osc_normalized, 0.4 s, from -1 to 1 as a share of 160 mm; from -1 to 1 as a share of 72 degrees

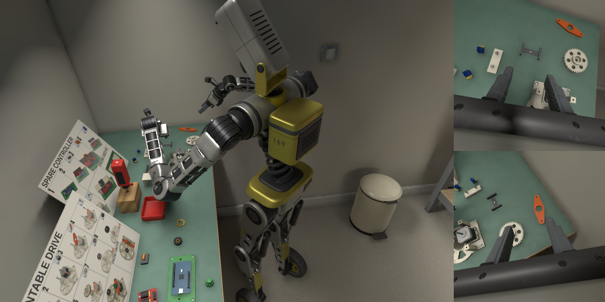R 541 -89 161, 61 39 -69, 54 -84 0, 52. L 534 192 136, 53 -40 -75, -60 -80 0, 52. Base. Camera -508 727 902, 58 -53 -61, -71 -70 -6

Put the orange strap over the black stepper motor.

[0.352, 0.111, -0.419, -0.005, 0.009, -0.027, 0.06, 0.192, 0.113, 0.006, -0.006, -0.004, 0.017, 0.06, 0.000, 0.000, 0.000]
